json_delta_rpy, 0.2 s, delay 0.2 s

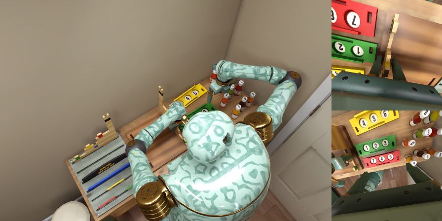R 348 -330 1031, 0 1 -100, -1 -100 -1, 104. L 388 -100 842, 2 0 -100, 1 100 0, 29. Base. Camera -114 298 2168, 41 -27 -87, -56 -83 -1

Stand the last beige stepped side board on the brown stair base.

{"left": {"position": {"x": 0.5, "y": 6.6, "z": 37.1}, "rotation": {"roll": 0.5, "pitch": -0.2, "yaw": -2.0}}}
